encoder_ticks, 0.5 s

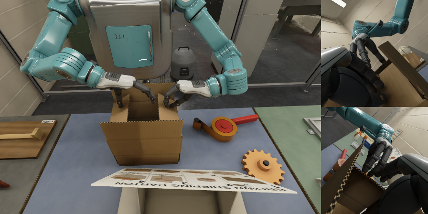R joints 58 23 -54 100 82 -59 -27, 444 45 244, 4 34 -94, 10 93 34, 96, tips 15 -18 121, 21 106 124, 4 107 125. L joints 30 43 -22 95 117 -71 -70, 437 161 222, 5 -62 -78, -6 78 -62, 7, tips 15 -36 124, 21 -58 126, 4 -59 125. Torso joints 380. Base. Camera 839 125 616, -70 0 -71, 2 100 -2
2705,2309,1430,3181,2978,1374,1745,96,15,-18,121,21,106,124,4,107,125,2386,2533,1803,3128,3383,1242,1250,7,15,-36,124,21,-58,126,4,-59,125,380,0,0,2048

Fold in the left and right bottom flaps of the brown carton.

2793,2192,1307,3057,2883,1256,1812,87,16,-5,125,21,107,124,4,107,126,2393,2566,1809,3144,3396,1259,1274,10,15,-34,125,21,-59,125,4,-58,125,380,0,0,2048
